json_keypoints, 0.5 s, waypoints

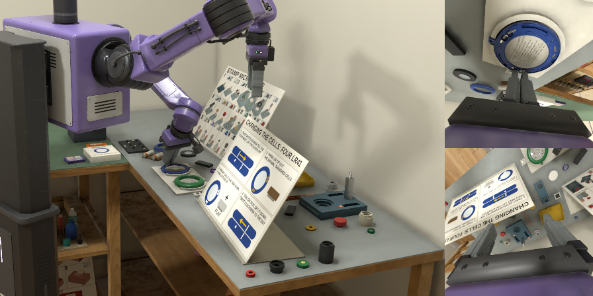R 431 -322 337, 0 0 -100, 68 73 0, 94. L 439 34 35, 7 50 -87, -99 14 0, 6. Base. Camera -912 -1469 742, 69 65 -31, 69 -72 4
{"right": {"points": [431.3, -322.7, 457.3, 392.7, -364.2, 337.2, 470.0, -280.5, 337.5]}, "left": {"points": [430.5, -25.0, 138.6, 425.6, 36.2, 34.6, 451.7, 32.6, 34.6]}, "base": [0.0, 0.0, 0.000]}

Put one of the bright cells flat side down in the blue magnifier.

{"right": {"points": [431.2, -322.8, 457.3, 392.7, -364.3, 337.2, 470.0, -280.6, 337.5]}, "left": {"points": [430.6, -25.1, 138.5, 422.8, 36.5, 34.5, 454.8, 32.1, 34.5]}}
